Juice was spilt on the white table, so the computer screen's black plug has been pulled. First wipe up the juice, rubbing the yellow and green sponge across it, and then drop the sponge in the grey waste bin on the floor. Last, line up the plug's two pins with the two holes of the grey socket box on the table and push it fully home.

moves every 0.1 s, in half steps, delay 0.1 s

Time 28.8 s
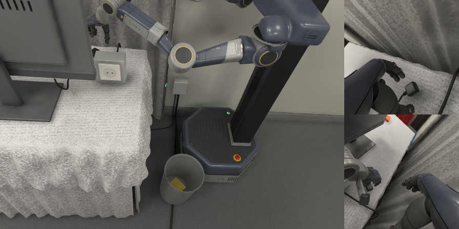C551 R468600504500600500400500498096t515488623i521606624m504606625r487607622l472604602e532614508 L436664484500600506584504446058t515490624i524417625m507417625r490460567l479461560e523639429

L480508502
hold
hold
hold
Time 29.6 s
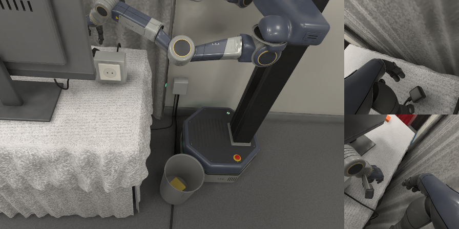C551 R468600504500600500400500498096t515488623i521606624m504606625r487607622l472604602e532614508 L432666485498600506583505445058t515490624i524417625m507417625r490460567l479461560e522637436

R504498503
hold
hold
L497518504
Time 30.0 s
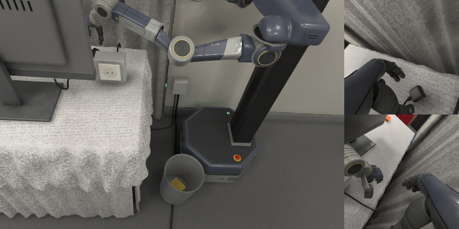C551 R468600504500600500400500498096t515488623i521606624m504606625r487607622l472604602e532614508 L432666485498600506583505445058t515490624i524417625m507417625r490460567l479461560e522637435

L491538505
L490552508500502500500
L490554508
L496552509
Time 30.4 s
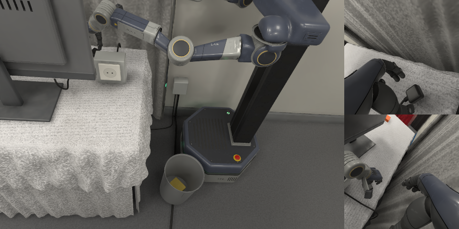C551 R468600504500600500400500498096t515488623i521606624m504606625r487607622l472604602e532614508 L429675486499600506583505445058t515490624i524417625m507417625r490460567l479461560e522639438

L502544508501500502500
L506534506
L506524503e500508500
L505512502
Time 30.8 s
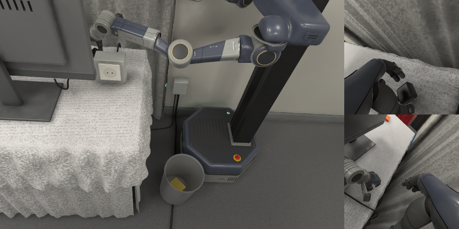C551 R468600504500600500400500498096t515488623i521606624m504606625r487607622l472604602e532614508 L429685487498600507583505444058t515490624i524417625m507417625r490460567l479461560e522644440

hold
hold
hold
hold
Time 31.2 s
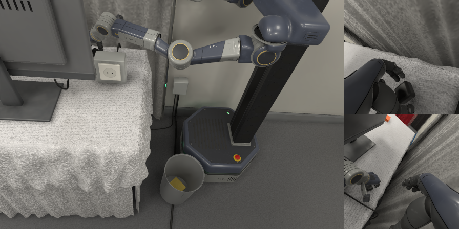C551 R468600504500600500400500498096t515488623i521606624m504606625r487607622l472604602e532614508 L429686487498600507583506444058t515490624i524417625m507417625r490460567l479461560e523644440

hold
L504496500
hold
L504496500
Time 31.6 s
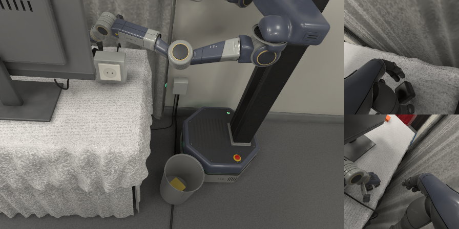C551 R468600504500600500400500498096t515488623i521606624m504606625r487607622l472604602e532614508 L429685487498600507583506444058t515490624i524417625m507417625r490460567l479461560e523644439

hold
hold
Lt500495500i500504500m500504500
Lt500488500i500512500m500512500
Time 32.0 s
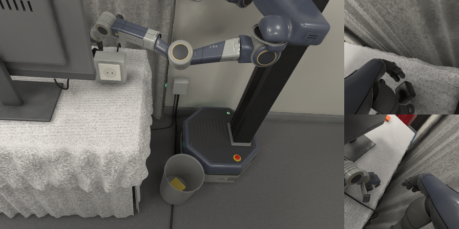C551 R468600504500600500400500498096t515488623i521606624m504606625r487607622l472604602e532614508 L429685487498600507583506445058t515490624i524417625m507417625r490460567l479461560e523644439

Lt500488500i500512500
Lt500489500i500512500m500512500
Li500506500m500504500
Lt500504500i500501500m500504501
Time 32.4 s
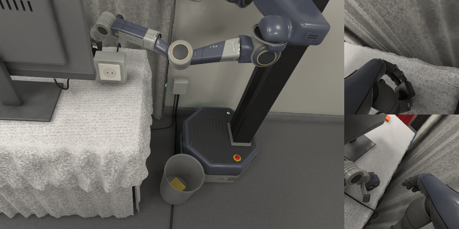C551 R468600504500600500400500498096t515488623i521606624m504606625r487607622l472604602e532614508 L429685487498600507583506444033t515478625i524430626m507430625r490460567l479461560e523644439

Lt501482495i499509497m499507497r500500498l500500498
Lt504462485i498519494m499516493r500500497
Lt506448473i497526490m499522488l501500497
Lt506451474r500500497l501499497
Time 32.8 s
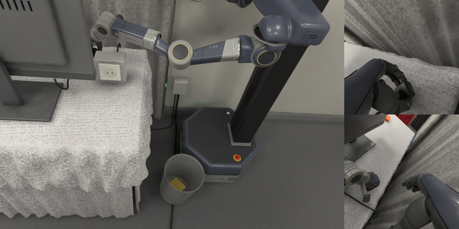C551 R468600504500600500400500498096t515488623i521606624m504606625r487607622l472604602e532614508 L429685487498600507583505444030t515477624i524432625m506432625r490460564l478461558e523644439

Lt507450474i496527490m498525489r500500497
Lt507451475r500500497l501500498
Lt507454477i496526490m499524489r500500497l500500498
Lt506457481i499524492m504519492l500500498
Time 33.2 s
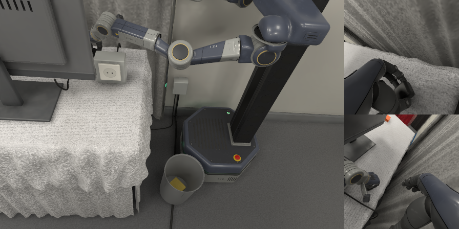C551 R468600504500600500400500498096t515488623i521606624m504606625r487607622l472604602e532614508 L429685487498600507583506444029t516476624i521431625m501434624r490460561l479460555e523644439

Lt504460483i500522493m505517493r500499497l500500498
Lt502463486i499520494m503516494l500499498
L505494502t501466487i497518494m500515494r500499498l500499498
L509474500504498498500t501469489i497516495m499513494r500499498
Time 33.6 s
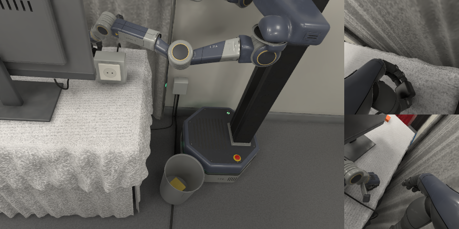C551 R468600504500600500400500498096t515488623i521606624m504606625r487607622l472604602e532614508 L429685487498600507583505444030t515477624i524432625m507432625r490459558l479459553e523644439

L516450496506496499500t502472491i498515496m499512495l500499499
L532430487512492498500t503473491i499514496r499499499l500499499
L543420479518488495500t503471491i499515496m499513495r499499499
L550420470524486494500t504469489i498516495m499515494e515506428
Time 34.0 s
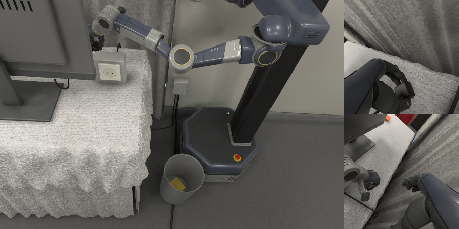C551 R468600504500600500400500498096t515488623i521606624m504606625r487607622l472604602e532614508 L433674486499599514586508449030t514477624i524432625m507431625r490458556l478458551e523644433

L556424465526486493500t504463486i497519494m499518493
L558430457527484492500t505461484i497520493r500499500
L558434452530484493500t505460483i497521493m499519492
L558442443532484492500
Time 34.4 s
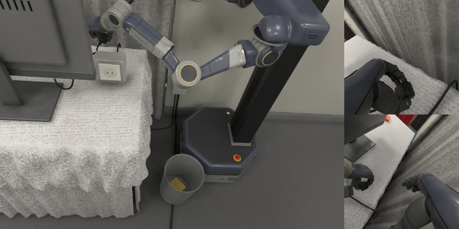C551 R468600504500600500400500498096t515488623i521606624m504606625r487607622l472604602e532614508 L447656477501593536592514463030t514476624i523432625m506432625r490457556l478458551e530649413

L558450436534486491500t506460483
L558460427534486491500m499520491
L557470421534486491500t509463485i498519494e552544449
L554484416535486492500t511465487i498518494m499520491e558548452
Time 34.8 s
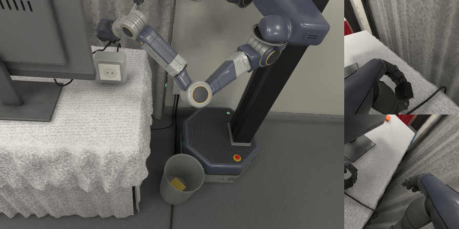C551 R468600504500600500400500498096t515488623i521606624m504606625r487607622l472604602e532614508 L457647465500583556596516475029t509475624i523433625m506430626r490457556l478458551e537656403

L550496413535486492500t512467488i498517495m499520492
L546510409534488491500t513468489i498516495m499519492
L543522408533490489500t515470490i498515496m499522491
L540536410533490489500t517472491i498515496m498522491
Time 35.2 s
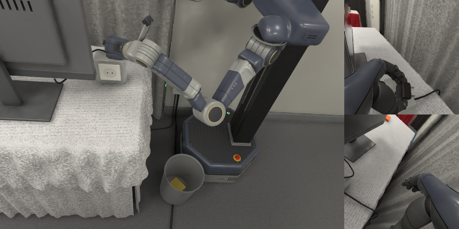C551 R467600504500600500400500498096t515488623i521606624m504606625r487607622l472604602e532614508 L466648447498565576598516489030t507474623i524432625m508425627r490457556l478458551e551669396

L536546412533490489500t517473491m497526489
L528560414532490487500t507473491i497518495m497524492e549542505
R503500501 L505574434532492487500t494517507i501492503m500491506r500503510l501503509
L480584456533494489500
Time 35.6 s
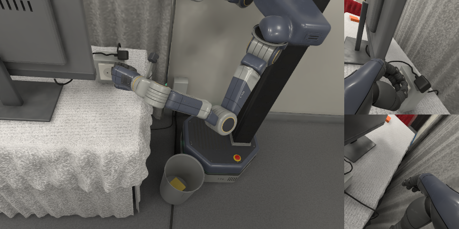C551 R469599503500600500400500497096t515488623i521606624m504606625r487607622l472604602e532614508 L473658428495543590599510500000t519452618i522443623m506448619r490457556l478458551e564681396

R495502507 L477560483523496492500
R501500506 L489522501r500500502l500500502
R508496502 L502500504t500502500r500500501
L505498502
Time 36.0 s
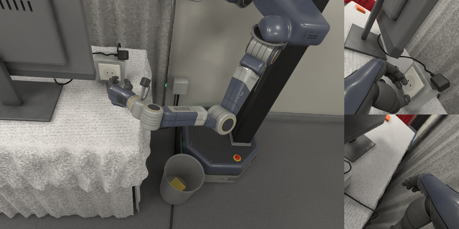C551 R467600504500600500400500498096t515488623i521606624m504606625r487607622l472604602e532614509 L469668425495531595600506504019t515470625i523436625m506436626r490460566l479461560e565685400

hold
R499500503 L501498502
hold
hold
